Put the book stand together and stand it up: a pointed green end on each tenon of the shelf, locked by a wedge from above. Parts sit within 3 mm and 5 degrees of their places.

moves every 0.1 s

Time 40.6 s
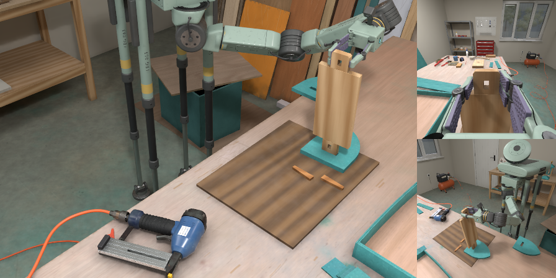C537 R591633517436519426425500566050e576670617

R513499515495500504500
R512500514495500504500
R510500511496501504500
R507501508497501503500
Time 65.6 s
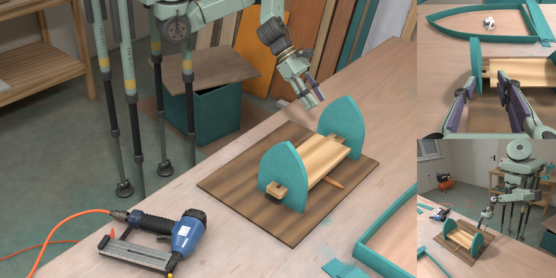C537 R585679542554567449431501427044e553634662

R518501519
R509500510
hold
hold
hold
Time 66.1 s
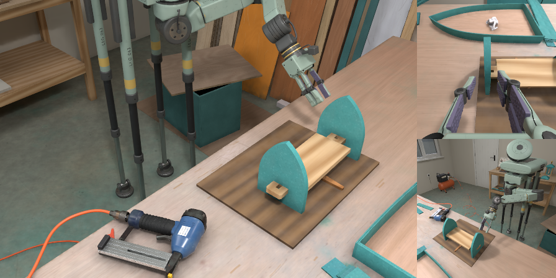C537 R588679546554567449431501427044e552635667

hold
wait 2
R504507494500499501500
R509514489
R512517486501499501500
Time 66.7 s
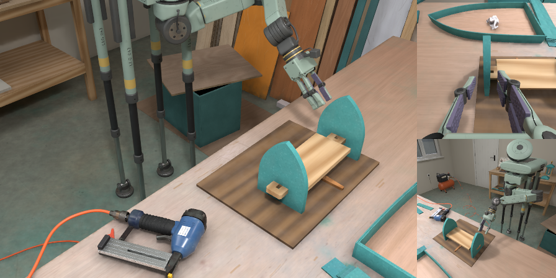C537 R590682544554567450432500427044e553637665

R512516487
R512514488500499500500
R510512491
R505506495
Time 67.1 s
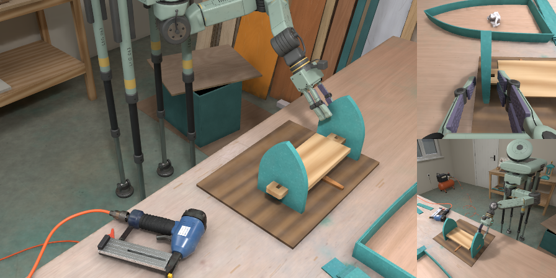C537 R595688539554568451433500426044e556641659

hold
R500500500
R500501500500500500460
R500501500500500500460
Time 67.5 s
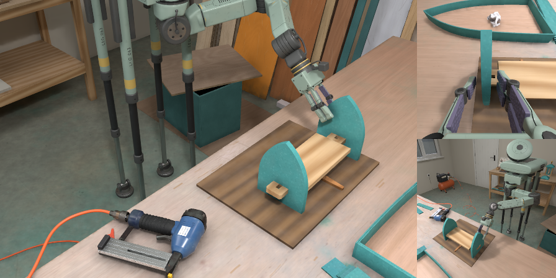C537 R595689538555568451433501426040e556641659

R499500500500500500460
R499499500500500500463
R500500500
hold
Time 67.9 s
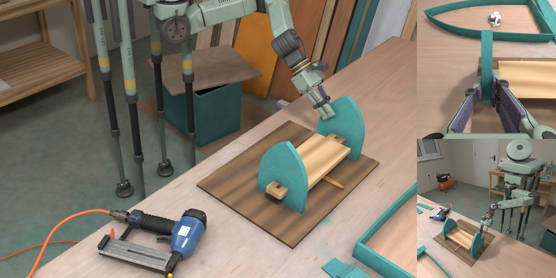C537 R595688538555568451433501426015e556641659

hold
hold
hold
hold
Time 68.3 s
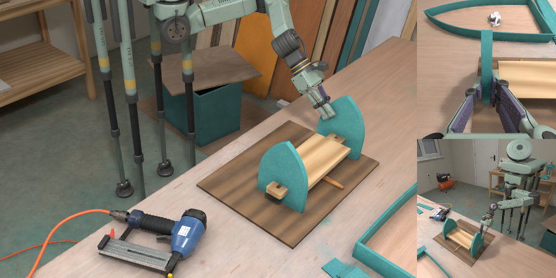C537 R595688538555568451433500426015e556641659

R497500496
R493500493500501500500
R490500490
R490500490499501501500e501498493
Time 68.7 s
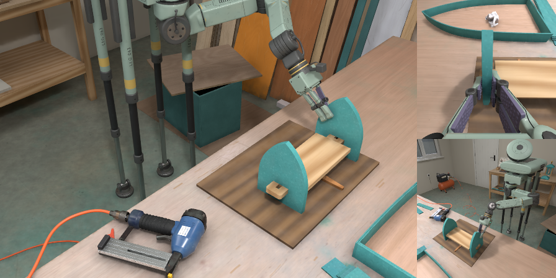C537 R592688536555568451432501426015e556641657

R492500491499501501500e501499494
R493500492e501499495
R493500493e501500494
R494500493e500498495
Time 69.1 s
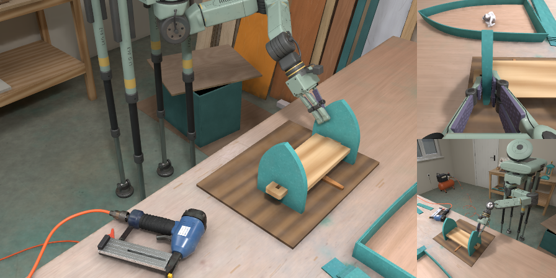C537 R590688533554568451432501427015e557640654

Re500500498
R499500498
hold
hold
R493499508499504500500
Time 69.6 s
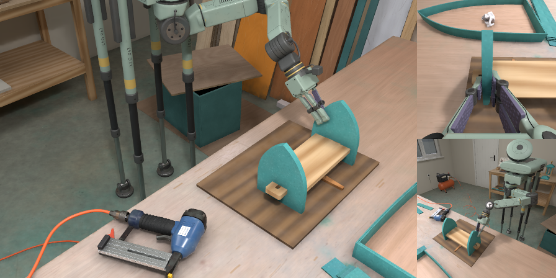C537 R589688532554568450432501427015e557640653

R486499516499508501500
R482498524500509501500
R480498525500510500500
R479498525500509500500
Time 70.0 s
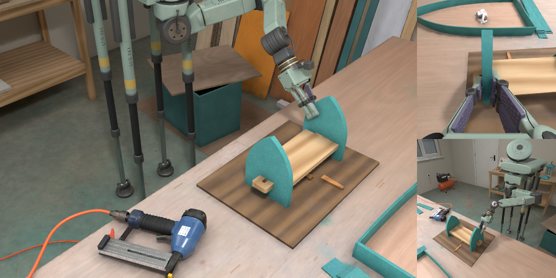C537 R582688540547568444424499435015e554640665

R480498523500507499500
R481498521500505499500e490496525
R482499517e491495520
R485500509500500500500
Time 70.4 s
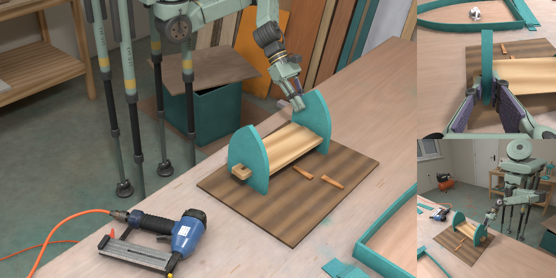C537 R574688549543568441419500441015e550639676

R488500500500497500500
R491500495500496500500
R492500495499496500500
R495500497
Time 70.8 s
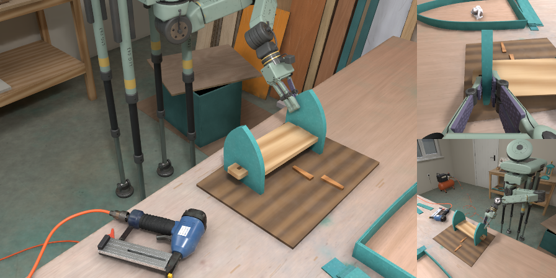C537 R570688548547568444423500436015e551638672

R498500498499500500521
hold
hold
hold
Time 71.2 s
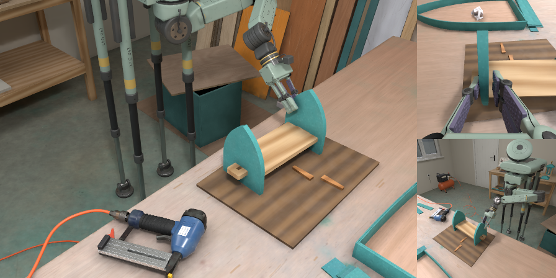C537 R570688548547568444423500436028e551639672

hold
hold
hold
hold
R495493507
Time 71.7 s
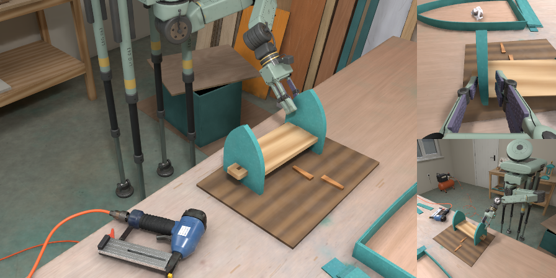C537 R570688548547568443423500436036e551639672

R489484513
R484477518501502501500
R484475518502504501500
R486478513503510502500
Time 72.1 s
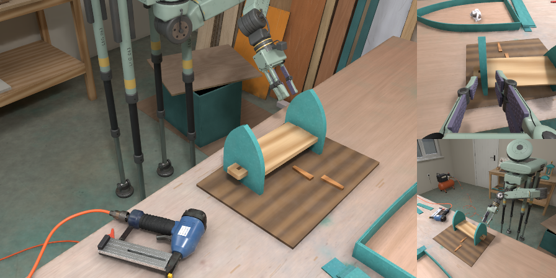C537 R563679555544569443421500439036e547634679

R488482506504516503500
R491486500505519504500
R493489498506519503500
R495491497506519503500
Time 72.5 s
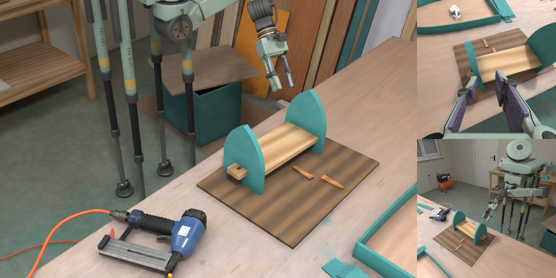C537 R560673556526575439408500462036e544634683

R496493496506519503500
R497494494506520502500
R497495494506520501500
R497497494506519501500
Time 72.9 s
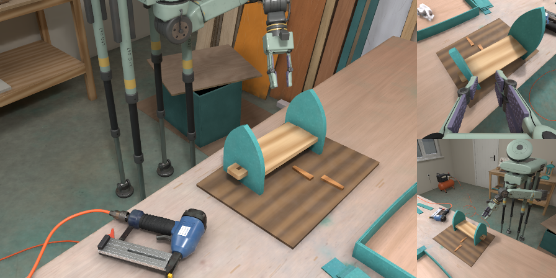C537 R558671553506581441401499489036e548638679

R498497494506518500500
R499497493506518500500
R500498493506519499500
R500499492506519499500
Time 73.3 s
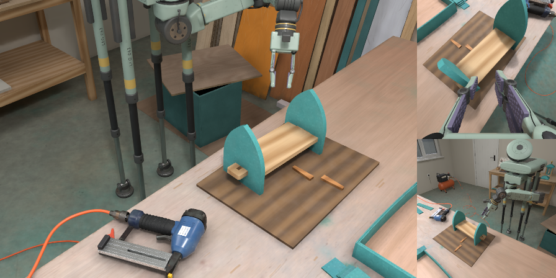C537 R558670551493585448401499512036e552640670

R500499492506519499500
R501500491507519498500
R502501491506519497500
R502501490506519497500
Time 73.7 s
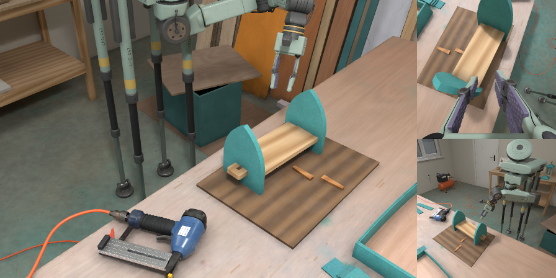C537 R558670547481590461409499542036e556640658

R502502490506518497500
R503503490505518496500
R503503489505518496500
R504503489505519496500
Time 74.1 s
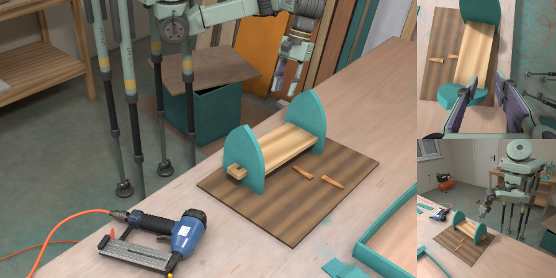C537 R560671543477594474424499565036e557640646

R504504488505519496500
R505506488504519495500
R505505488503517495500
R504504492502511496500
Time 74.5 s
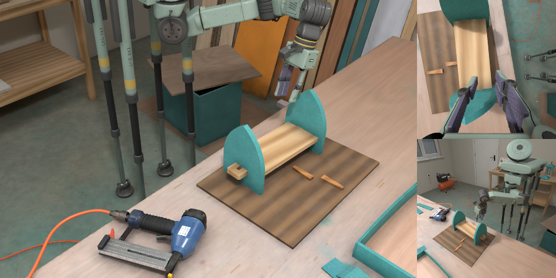C537 R561673538477596485443499582036e557639633

hold
hold
hold
R502502494501508498500
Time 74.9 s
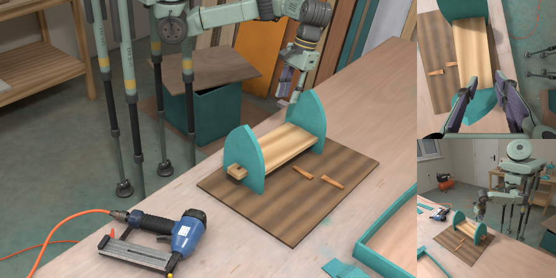C537 R562673538478597486444500583036e557639631

R505505488502515496500
R506508485503519495500
R508509485503519494500
R508509485502519493500
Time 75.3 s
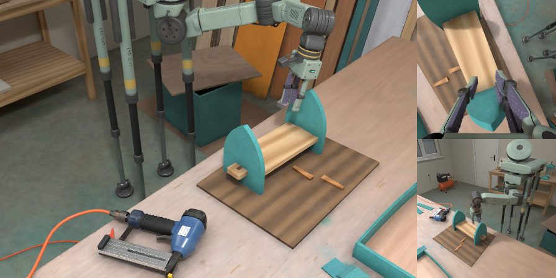C537 R565676531483598495469499595036e555639621

R508509484501518493497
R509510483501518493500
R509510483501518494500
R509511483500519494500
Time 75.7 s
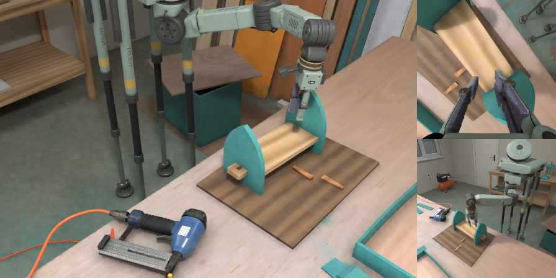C537 R569681524491600500495499600033e552639611

R510512482499519493500
R511513481499519493500
R512514480499519493500
R511514480498518494500
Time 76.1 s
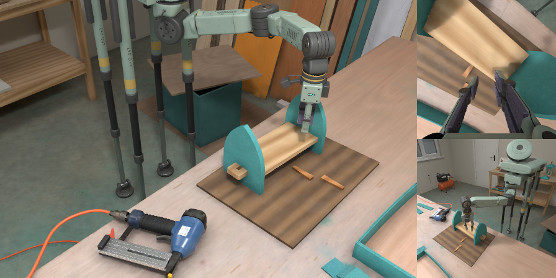C537 R573686516500600500523500597033e549641603

R512515479498518494500
R513516478497519493500
R513517477497519493500
R514518477496518494500
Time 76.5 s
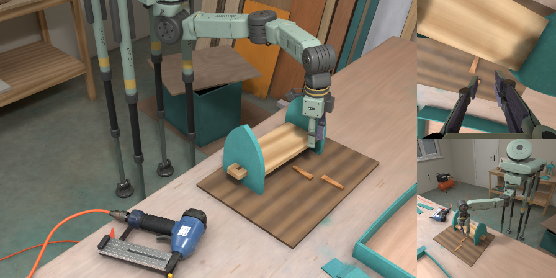C537 R579693507508600496548500588033e546644596

R515519476496518495500
R516521476496518495500
R516521475496517495500
R513517480496512496500
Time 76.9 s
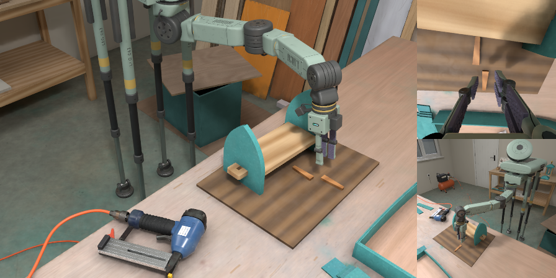C537 R585701497513598488568500573033e543650588

R509512486497508497500
R505506493
hold
R500500500500500500500
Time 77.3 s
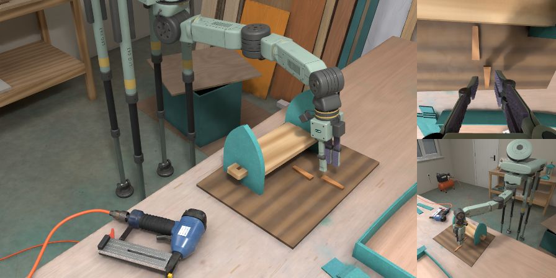C537 R587704495514598486571500570033e540652585

hold
hold
hold
hold
R501509499
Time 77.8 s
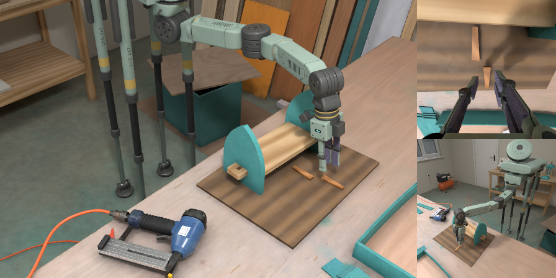C537 R587704495514598486572500570033e541652585

R502518499499500499500
R502522499
R502519500
R501515499
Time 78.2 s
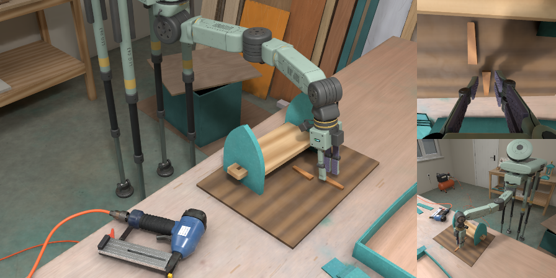C537 R588712495514598485572500570033e542655586

R500512499
R500507500
hold
R500499500
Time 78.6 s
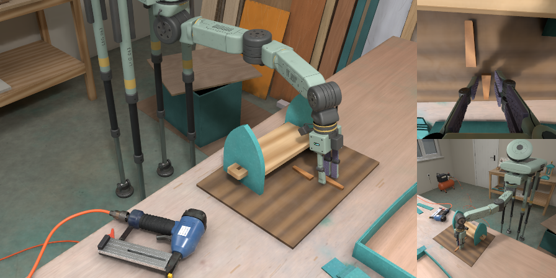C537 R588715495514598485572500570033e542657586

R500499500500501500467
hold
R500500500500500500500
hold
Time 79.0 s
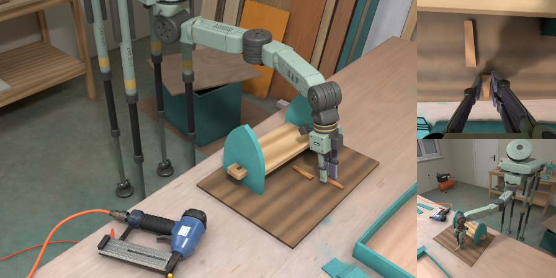C537 R588714495514598485572500569019e542657586

hold
hold
hold
hold
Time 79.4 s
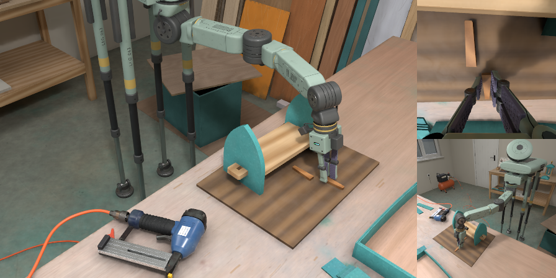C537 R588714494514598485572500570017e542657586

hold
hold
R499489500
R497476501500499500500
R491463505500496502500
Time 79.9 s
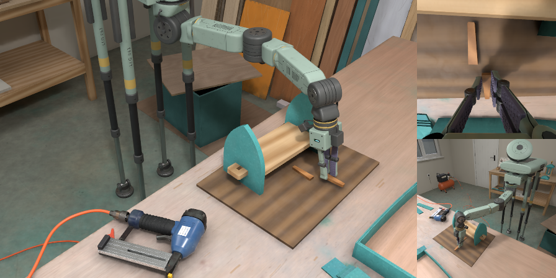C537 R587710495515598485572500570017e542655586

R484458509501493504500
R478454511502490505500
R474453512502488506500
R471453513502485507500
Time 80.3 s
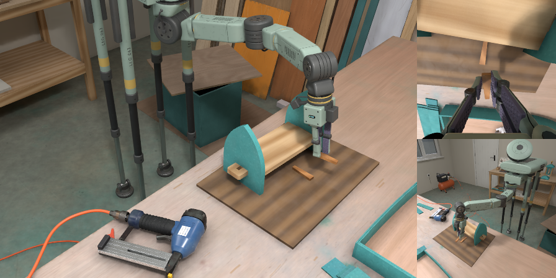C537 R579691499510599488562503579017e543645590

R469454513502483509500
R469457511501483509500
R469459510500482510500
R470462510500482510500
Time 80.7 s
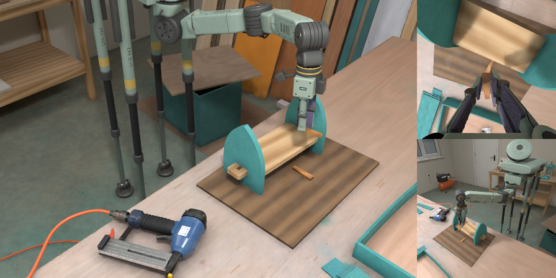C537 R566673503501599490540509591017e543636594

R471465509500482510500
R472468507499482509500
R473470506498482509500
R473472506497482509500
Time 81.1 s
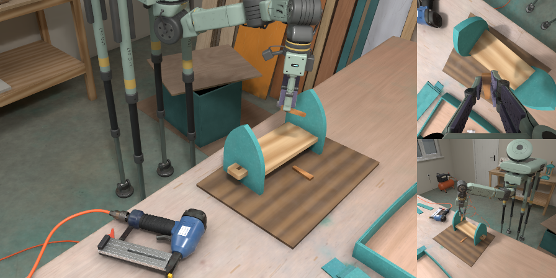C537 R554659506491599487514514598017e543630597

R475475505497483509500
R476477504497483509500
R476479503496482509500
R477481502495482508500
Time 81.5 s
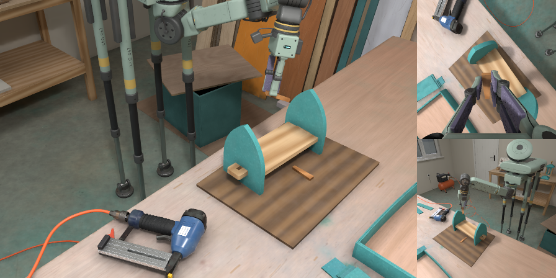C537 R544649508484596479487519597017e545627603

R478483502495483508500
R479485501494483507500
R480488500494483507500
R480490500494482507500
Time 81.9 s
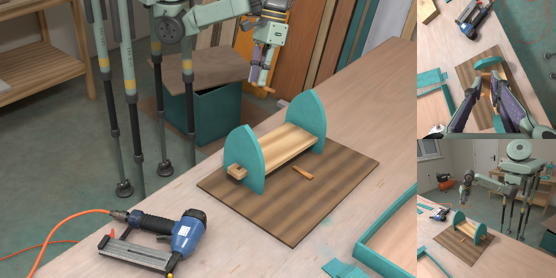C537 R535643509481592467461524589017e547626611

R481491499493482506500
R482494498493483505500e508507514
R483496498492483505500e509512511
R484499497492482505500
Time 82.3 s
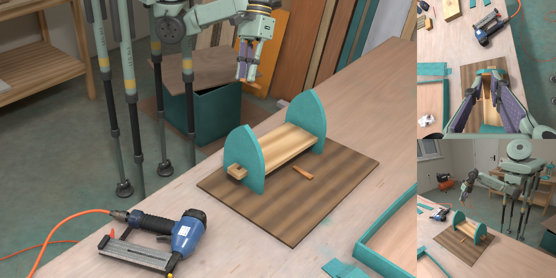C537 R528640508484588455441528575017e550627617

R484500496492482504500
R484501495492483504500
R485504495492482503500e503502509
R487507495492483502500e504507503
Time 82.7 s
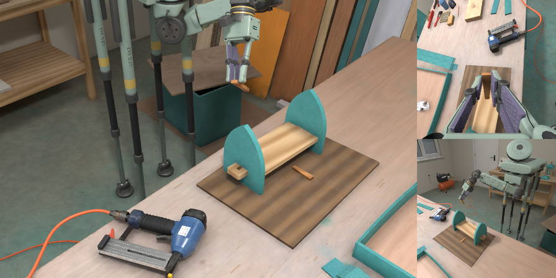C537 R521641506493581442422532554017e551627622

R488509494491483502500e502503502
R488511493491482502500e500500500
R488513492491482501500e500505493
R487515491491482500500e498504487
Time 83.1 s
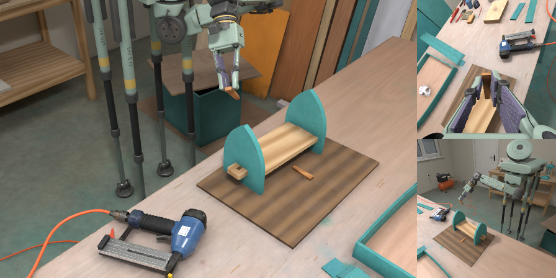C537 R515645503509572431410536525017e552628621

R488516490491482499500e495499484
R487518489491482498500e494504476
R487520488491482498500e493508469
R489525486492482498500
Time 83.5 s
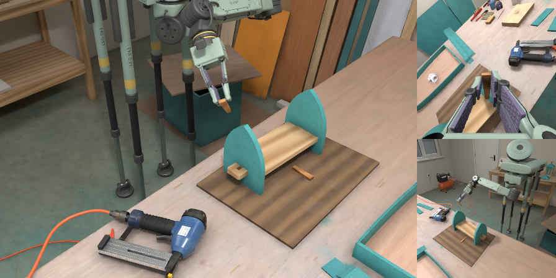C537 R511652499527563427408539500017e549630612

R491527486492482498500
R494531487492482497500
R497536487492482496500
R502543487492483496500
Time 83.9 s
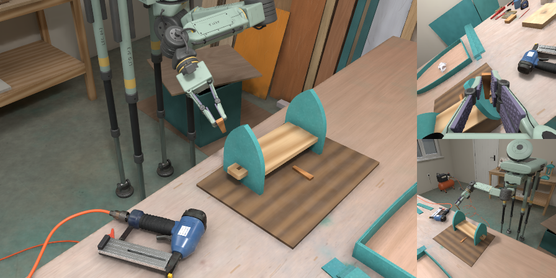C537 R508666493550552431414541469017e543632597

R507547487493484496500e482514466
R514545489495487496500e486515474
R519536491497491497500e493514485
R520523495
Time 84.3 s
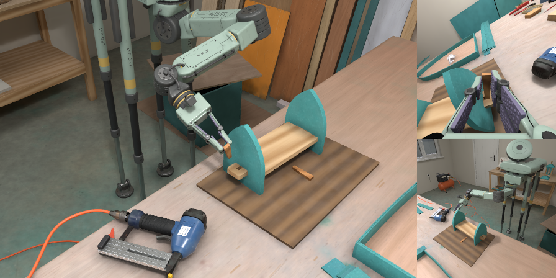C537 R513683488565543438424542450017e538638586

R518513497499499500500
R512505499
hold
R500500500
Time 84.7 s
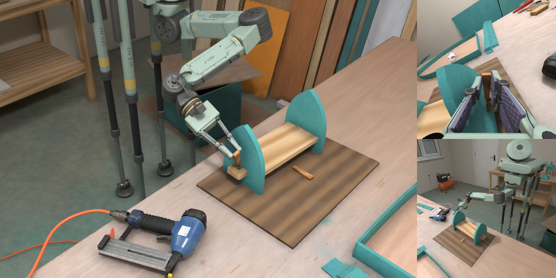C537 R518687487566543438425542449017e540640587

hold
hold
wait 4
R502505501502500500500
R503509502503500499500
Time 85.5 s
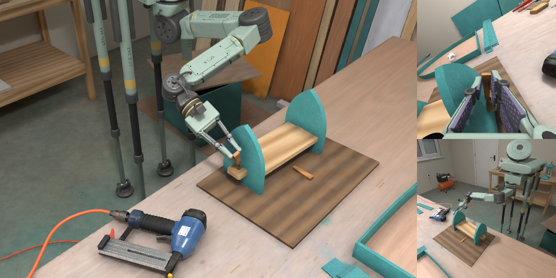C537 R518688488566544439425543450017e540640587

R503509502
R501506501
R500505501
R500504500
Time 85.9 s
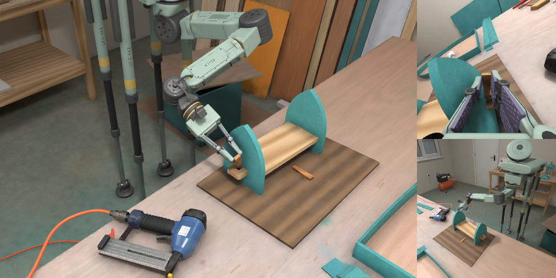C537 R519691488566544439425544450017e540641587

R501503499
R502501498
R502501498
R502501498
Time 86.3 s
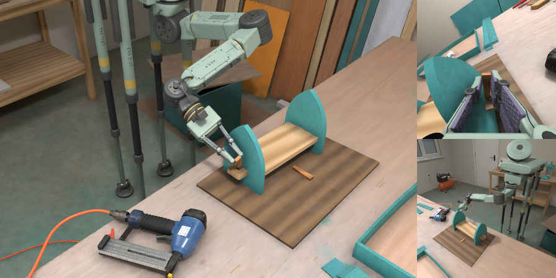C537 R519691487566544439425544450017e540642587

R501501499499500499500
R500501500497500497500
R499501502495500496500
R498502503494500495500
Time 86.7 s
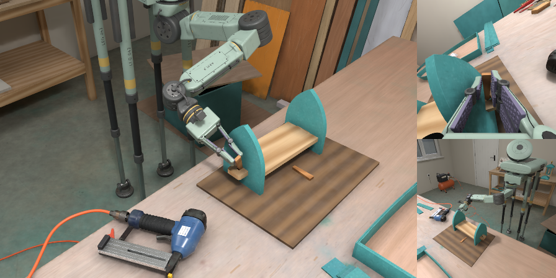C537 R519692488568538437427544448017e540642586

R497502503494500494500e496499495
R497502503494500494500e494495494
R497501503494500494500e492491493
R497502504494500495500e491491493
